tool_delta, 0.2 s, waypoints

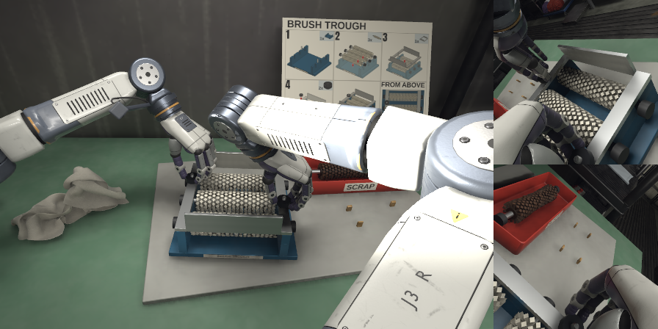R 91 393 464, -1 100 1, 99 1 16, 22, tips 15 27 124, 22 64 126, 4 65 126, -13 57 122, -28 60 110. L -109 394 532, 0 100 0, -90 0 43, 20, tips 20 -31 124, 21 -66 126, 4 -65 125, -12 -62 122, -28 -63 109. Base. Camera 507, 2 56 83, 100 -4 0

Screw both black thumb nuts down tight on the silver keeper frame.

R499500500499499532485t503506499i499494498m500497499r500500500l500501500 L499499500500500536484t494481493i499513496m501506498r500500500l500500500 B500500500
